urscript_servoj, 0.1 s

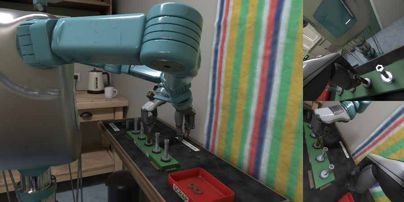R joints 102 57 -118 119 53 -41 50, 463 -201 146, 1 0 -100, 87 49 1, 13, tips 15 27 125, 15 67 126, 7 43 74. L joints 82 3 -94 53 118 -92 -111, 430 9 114, 0 0 -100, 94 34 0, 5, tips 15 -31 124, 16 -60 126, 6 -44 74. Torso joints 380. Base. Camera 37 -815 422, 43 88 -21, 90 -43 4
servoj([1.7776, 1.0028, -2.0515, 2.0808, 0.9234, -0.7164, 0.8783]) # right
rq_move(220) # right
set_thumb([0.015, 0.027, 0.125]) # right
set_index([0.015, 0.067, 0.126]) # right
set_middle([0.007, 0.043, 0.074]) # right
servoj([1.4336, 0.0484, -1.6372, 0.9306, 2.0544, -1.6098, -1.9405]) # left
rq_move(241) # left
set_thumb([0.015, -0.031, 0.124]) # left
set_index([0.016, -0.060, 0.126]) # left
set_middle([0.006, -0.044, 0.074]) # left
set_torso([0.380])
set_base([0.000, 0.000, 0.0000])

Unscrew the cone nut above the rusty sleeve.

servoj([1.7795, 1.0020, -2.0507, 2.0825, 0.9242, -0.7192, 0.8795]) # right
rq_move(219) # right
set_middle([0.007, 0.044, 0.074]) # right
servoj([1.4328, 0.1492, -1.6329, 1.0684, 2.0803, -1.4591, -1.7283]) # left
rq_move(255) # left
set_thumb([0.015, -0.037, 0.122]) # left
set_index([0.016, -0.054, 0.124]) # left
set_middle([0.006, -0.044, 0.072]) # left
